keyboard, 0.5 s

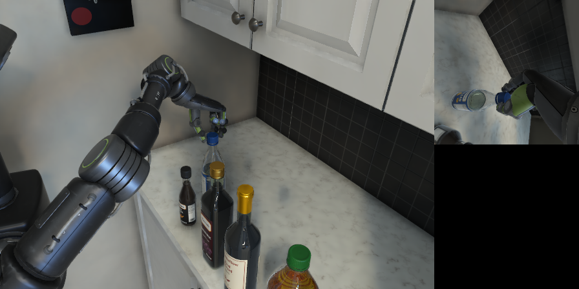R -15 499 809, 18 95 -27, 82 1 57, 28, tips 16 25 113, 26 67 113, 6 71 115, -12 47 57, -26 45 52. Camera 737, 0 55 84, 100 0 0

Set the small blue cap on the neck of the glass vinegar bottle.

> d1 s1 i2 q15 j4 z15 thumb 0 -4 0 index 0 12 0 middle 0 7 0 ring 0 0 2 little 0 -1 4
